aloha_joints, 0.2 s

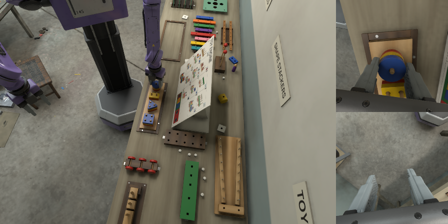R joints 144 24 8 95 -13 -62 -1, 530 -319 243, 0 0 -100, -48 88 0, 56. L joints 126 -1 7 110 -14 -20 -17, 443 204 60, 1 1 -100, 70 72 1, 47. Torso joints 817. Base. Camera 1109 19 950, -46 18 -87, 35 94 1
[2.205, -0.012, 0.116, 1.921, -0.241, -0.341, -0.292, 0.50, 2.519, 0.415, 0.132, 1.662, -0.233, -1.085, -0.013, 0.59, 0.817, 0.000, 0.000, 0.000]

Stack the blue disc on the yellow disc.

[2.197, -0.014, 0.115, 1.916, -0.243, -0.335, -0.293, 0.39, 2.519, 0.415, 0.132, 1.662, -0.233, -1.085, -0.013, 0.59, 0.817, 0.000, 0.000, 0.000]
